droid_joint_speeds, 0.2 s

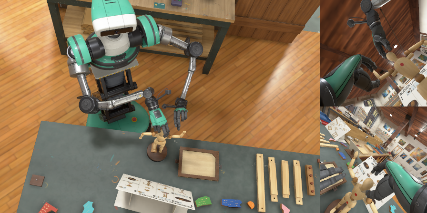R joints 73 11 -61 93 18 -90 62, 572 50 1242, 36 2 -93, 93 -1 36, 56, tips 15 11 124, 24 82 126, 7 82 126, -10 40 65, -22 39 59. L joints 56 57 -86 95 -105 -59 155, 566 155 1183, 91 -41 -1, 9 23 -97, 33, tips 15 -23 124, 24 -71 126, 7 -71 126, -10 -40 66, -21 -39 59. Torso joints 405. Base. Camera 1106 -412 2926, -35 27 -90, 42 90 11

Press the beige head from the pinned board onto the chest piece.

[0.34, -0.04, 0.15, -0.07, 0.29, -0.16, -0.16, 0.42, 0.000, 0.000, 0.000, 0.000, 0.000, 0.000, 0.000, 0.000, 0.000, 0.000, 0.000, 0.000, 0.000, 0.000, 0.000, -0.05, 0.34, 0.05, 0.33, 0.20, 0.08, -0.13, 0.66, 0.000, 0.000, 0.000, 0.000, 0.000, 0.000, 0.000, 0.000, 0.000, 0.000, 0.000, 0.000, 0.000, 0.000, 0.000, -0.003, 0.000, 0.000, 0.00]
